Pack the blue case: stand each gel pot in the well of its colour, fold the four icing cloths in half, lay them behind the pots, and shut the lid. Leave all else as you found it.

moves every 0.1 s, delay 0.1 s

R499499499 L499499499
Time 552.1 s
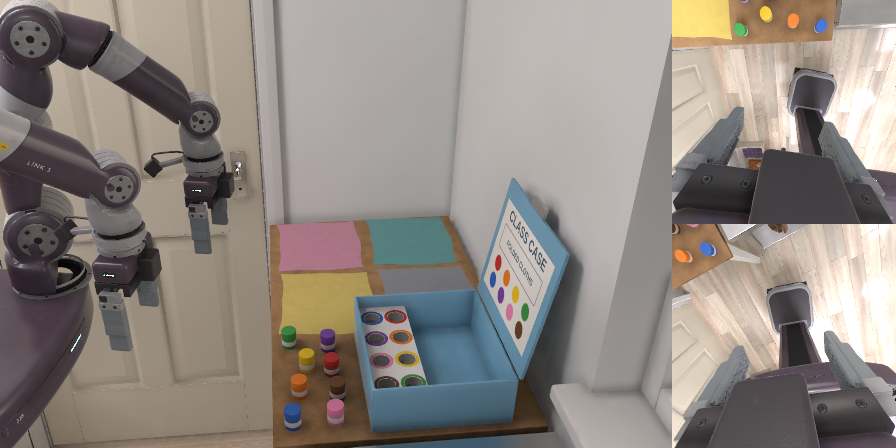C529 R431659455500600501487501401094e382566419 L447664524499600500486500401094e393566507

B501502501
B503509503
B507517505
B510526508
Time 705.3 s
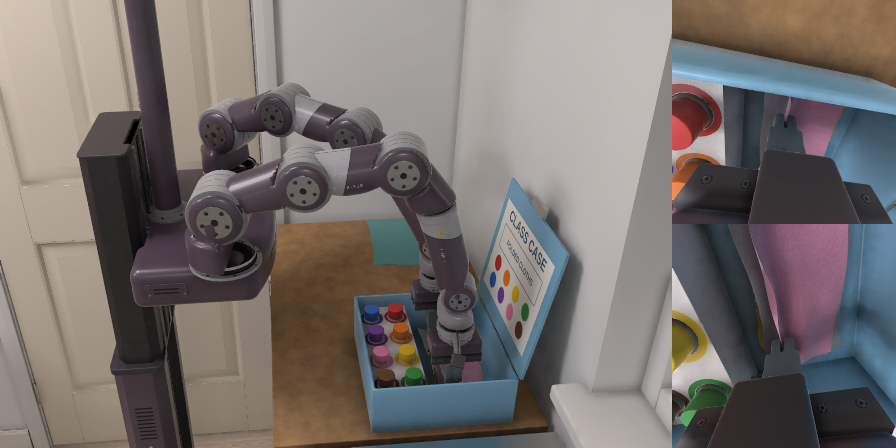C529 R559744513501600501600499509002e530622514 L555745555502600500600498509002e512634576

L497499501
R499499500
L499499501
R499499501500500501500
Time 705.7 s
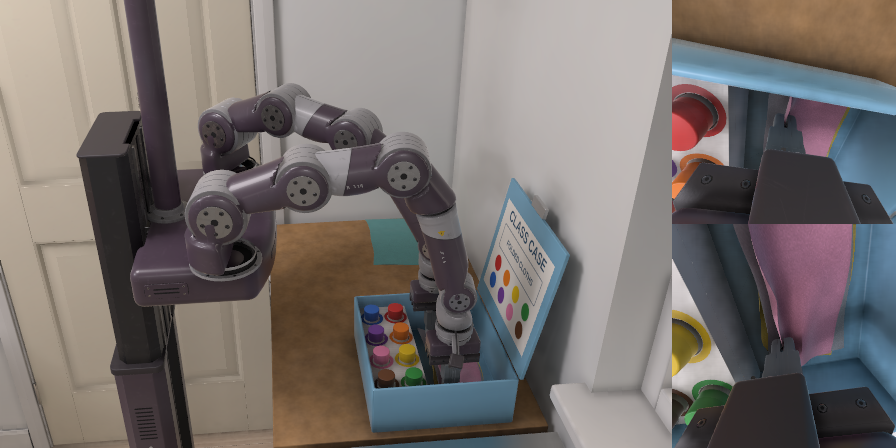C529 R558745513501600500600499509002e530623514 L554745555500600500600500509002e512634576

hold
hold
hold
hold
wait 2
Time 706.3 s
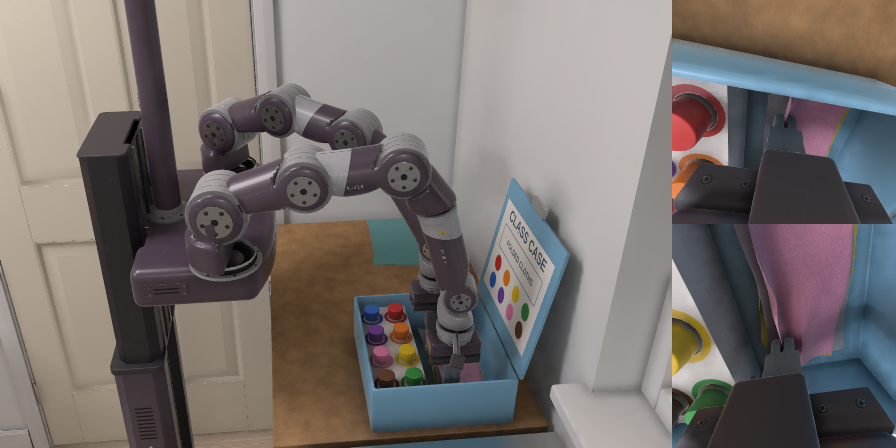C529 R558745513500600500600500509002e530623514 L554745555500600501600500509002e512635576

hold
R497499500500500499512 L497499501500500500512
R495499500500500499520 L495499501500500500520
R494498500500500500500 L493499501
R493497500 L493498501
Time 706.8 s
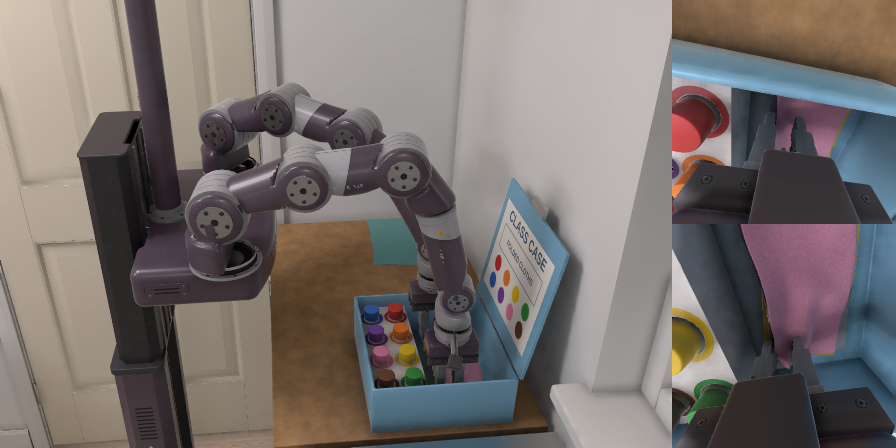C529 R557745513500600500600500509022e530622513 L553745555500600501600500509022e512634575

R494496500 L495495500
R495494501 L495493500
R496490501 L496490501
R497485501 L497485501
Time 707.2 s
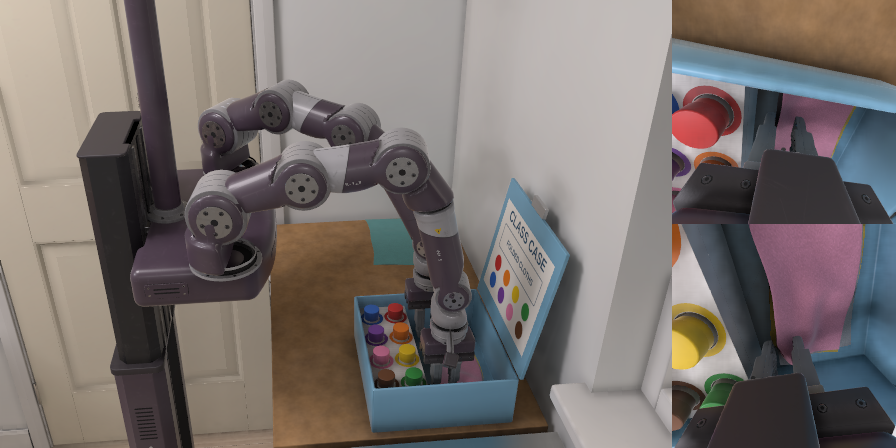C529 R555743513500600500600500509022e530621513 L551743555500600501600500509022e511632575

R498479501 L498480501
R499475501 L499475501500500500503
R500471501 L500471501
R501469501500500500518 L501468501500500500515
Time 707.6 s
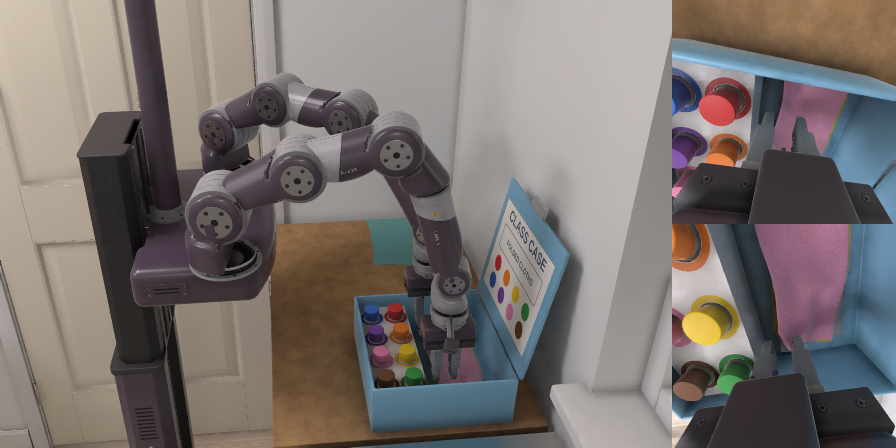C529 R555734513500600500600500509022e527613513 L551734555501600500600499509025e510625576

R502470501 L502470501
R503473501500500501540 L502473501500500501528
R502479501499500501528 L502478501
R501484501 L502484502
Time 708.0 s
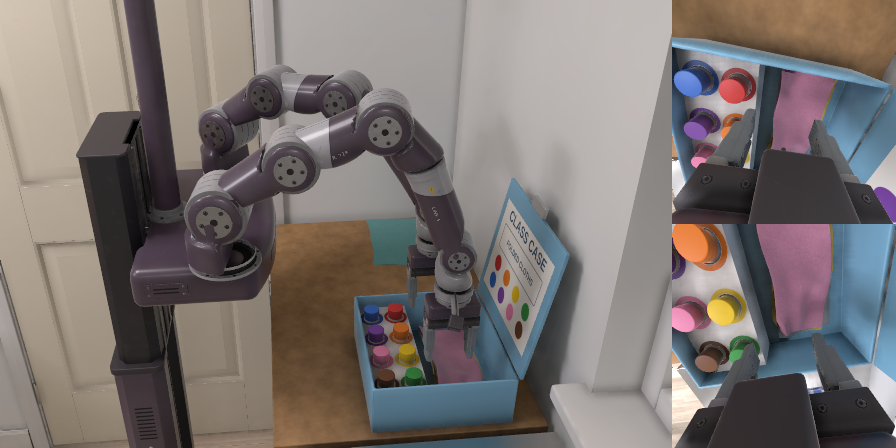C529 R557722513500600500600500509068e522604514 L552722555500600500600500509068e508616577

R500491501500500500500 L501492501
L499497501
R499499500
hold
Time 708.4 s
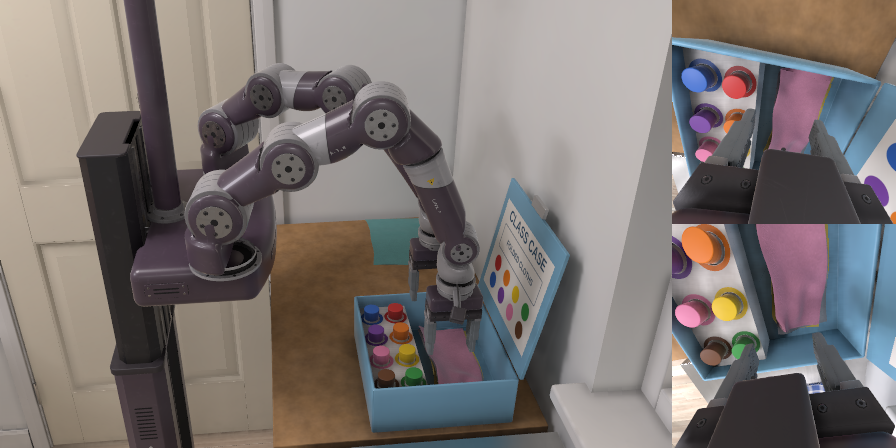C529 R557719513500600500600500509068e521601514 L552719555500600500600500509068e507613578

B500501500
B500508500
B501520500
B502534500
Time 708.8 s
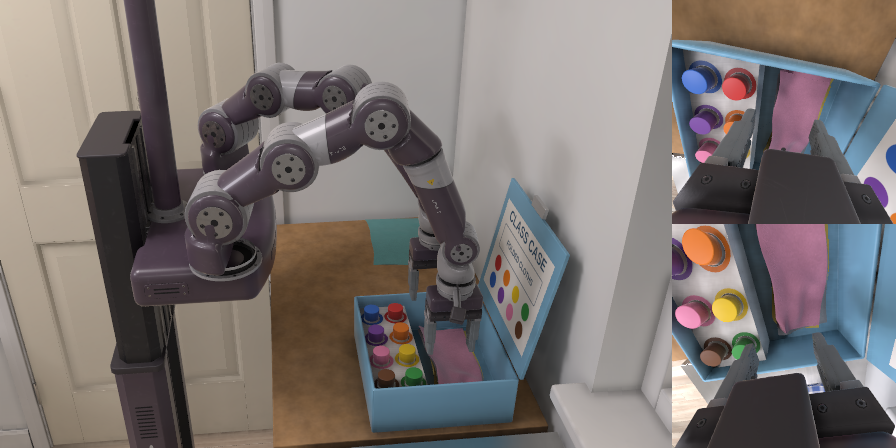C529 R557719514500600501600500509068e521601515 L552719556500600501600500509068e507613579

B502546500
B502555500
B502560500
B503560500
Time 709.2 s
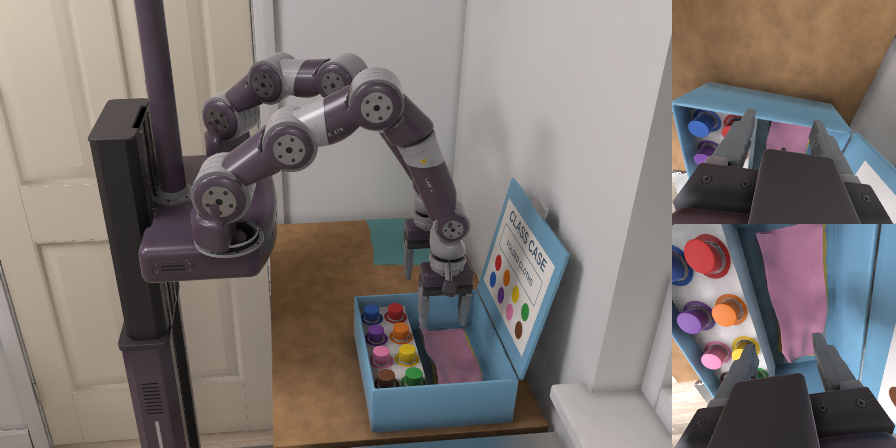C529 R556719536500600500600500509068e520601534 L551719578500600500600500509068e506613598

B503556499
B502548499
B501537500
B501524501
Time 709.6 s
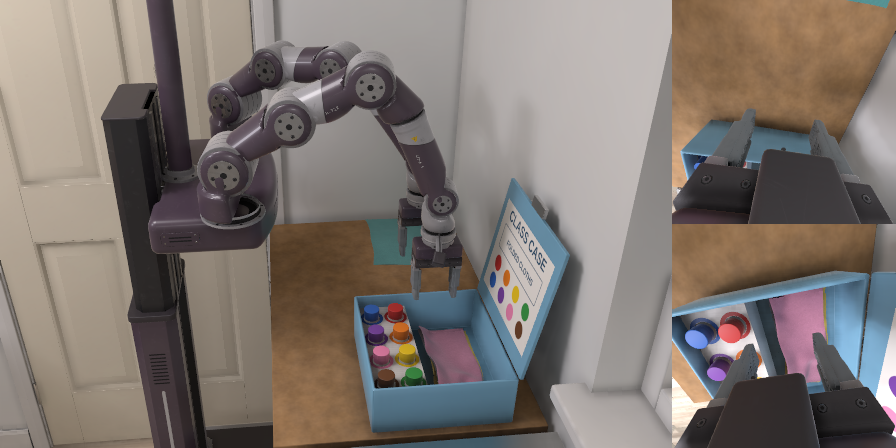C529 R555719559500600500600500509068e519601557 L550719601500600500600500509068e505613621

hold
hold
hold
hold
